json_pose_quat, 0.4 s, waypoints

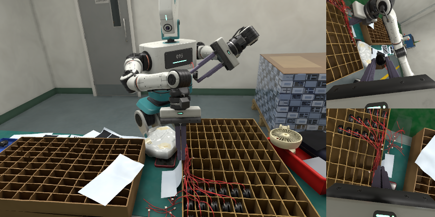R 662 -405 112, 19 -15 -97, -60 -80 0, 2. L 493 -185 313, -35 -77 -54, -47 -36 81, 35. Camera 1130 -766 554, -77 49 -41, 56 83 -6
{"right": {"position": [0.662, -0.405, 0.112], "rotation": [0.040, 0.941, -0.315, 0.115], "gripper": 0.002}, "left": {"position": [0.493, -0.185, 0.313], "rotation": [0.478, 0.824, -0.303, -0.035], "gripper": 0.035}}

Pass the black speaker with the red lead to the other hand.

{"right": {"position": [0.639, -0.401, 0.210], "gripper": 0.005}, "left": {"gripper": 0.030}}
